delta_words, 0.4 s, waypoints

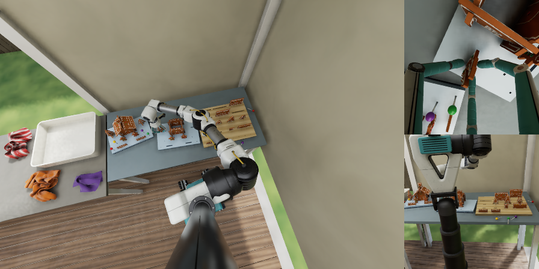R -340 1136 475, 1 100 3, 18 3 -98, 27, tips 0 -22 199, 15 10 199, -16 10 199. Base. Camera 1185, 0 93 36, 100 0 0

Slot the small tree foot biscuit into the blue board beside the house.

R right 2 up 73 near 2 tipaway 0 open 28t500488500i514507500m487507500 B500500500
